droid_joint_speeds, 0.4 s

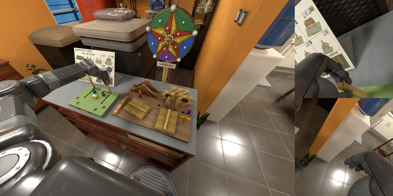R joints 7 117 24 107 -76 77 -143, 382 -396 462, 0 0 -100, 98 -17 0, 96, tips 15 -12 123, 21 106 124, 4 106 125, -13 107 122, -28 104 102. L joints 78 73 -85 84 62 -52 42, 529 526 139, 1 2 -100, -93 -37 -2, 7, tips 15 -35 124, 24 -56 125, 7 -57 125, -11 -43 56, -22 -42 51. Torso joints 336. Base. Head 20 46. Camera 73 28 608, 64 24 -73, 34 -94 0

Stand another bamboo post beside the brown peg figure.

[0.00, 0.00, 0.00, 0.00, 0.00, 0.00, 0.00, 0.00, 0.000, 0.000, 0.000, 0.000, 0.000, 0.000, 0.000, 0.000, 0.000, 0.000, 0.000, 0.000, 0.000, 0.000, 0.000, -0.02, -0.01, 0.00, -0.02, -0.01, 0.03, 0.01, 1.00, 0.000, 0.000, 0.000, 0.000, 0.000, 0.000, 0.000, 0.000, 0.000, 0.000, 0.000, 0.000, 0.000, 0.000, 0.000, 0.000, 0.000, 0.000, 0.000, 0.00, 0.00]
